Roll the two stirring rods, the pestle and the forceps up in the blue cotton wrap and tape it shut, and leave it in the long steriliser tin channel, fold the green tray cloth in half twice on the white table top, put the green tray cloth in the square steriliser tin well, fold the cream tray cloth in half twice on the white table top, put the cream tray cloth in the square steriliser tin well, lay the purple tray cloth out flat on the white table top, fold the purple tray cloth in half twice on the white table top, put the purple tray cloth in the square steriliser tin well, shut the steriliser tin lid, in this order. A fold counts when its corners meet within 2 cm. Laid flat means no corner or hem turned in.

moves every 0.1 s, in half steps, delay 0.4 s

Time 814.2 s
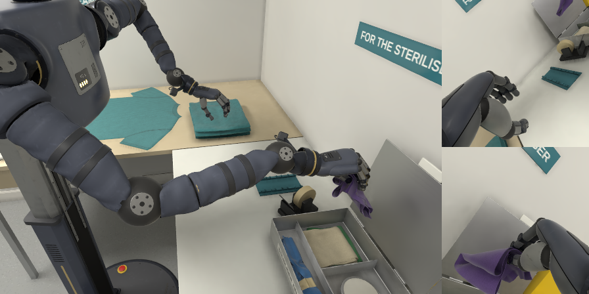C534 R580617392561579504579439505001t515537626i521553626m504553627r487547621l473549609e460596353 L494634512537593491410538520045t515483624i521423626m503423625r488423621l472420609e413544562

R498496504500510500500
R498498504498510500500
R499498506498510500500e503498514
R499496506500510500500
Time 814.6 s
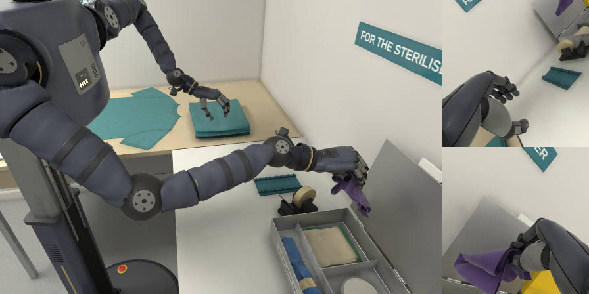C534 R580616393561579499579439498001t515537626i521553626m504553627r487547621l473549609e459598357 L494634512537593491410538520045t515483624i521423626m503423625r488423621l472420609e413544562

R498496504500510500500
R498496504500510500500
R498496504500510500500
R498496504500510498500
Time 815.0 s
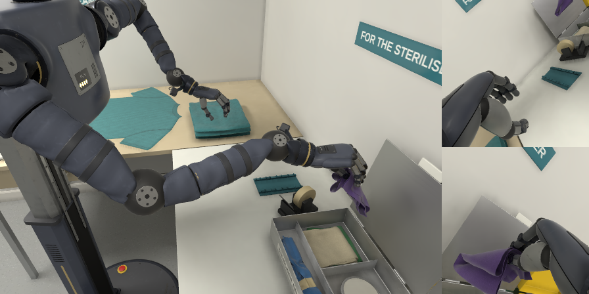C534 R580616394561579494579439492001t515537626i521553626m504554627r487547621l473549609e459598361 L494634512537593491410538520045t515483624i521423626m503423625r488423621l472420609e413544562

R499496506500510498500
R498498504500510500500
R498498504500510500500
R499498506500510500500e509490509
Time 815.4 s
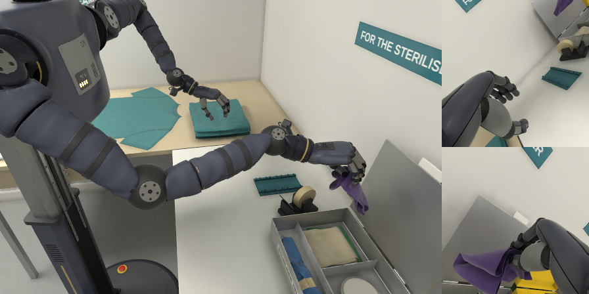C534 R580615395560579489578439486001t515537626i521553626m504554627r487547621l473549609e460598365 L494634512537593491410538520045t515483624i521423626m503423625r488423621l472420609e413544562

R498496504500510500500e513486505
R500496502500510500500e511488507
R498498504500510502500e509488511
R499496506500510500500
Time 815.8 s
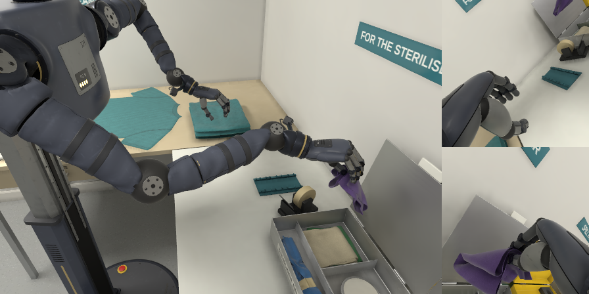C534 R579615396560579485576438480001t515537626i521553626m504554627r487547621l473549609e460597369 L494634512537593491410538520045t515483624i521423626m503423625r488423621l472420609e413544562

R499496506500510500500e511488509
R499498506500510500500e513486507
R498496502500510500500e511486509
R498496504500510500500e509486511
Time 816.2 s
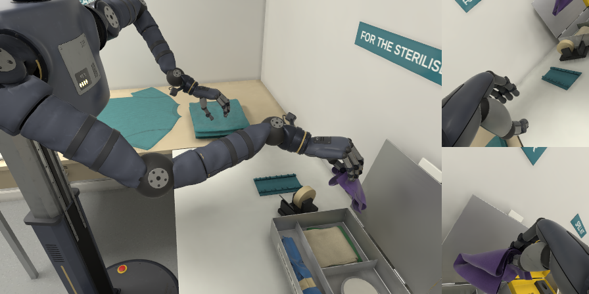C534 R579614397558579480575439474001t515537626i521553626m504554627r487547621l473549609e463595370 L494634512537593491410538520045t515483624i521423626m503423625r488423621l472420609e413544562

R498498504500510500500e511484513
R498498504500508502500e509486511
hold
R500498500
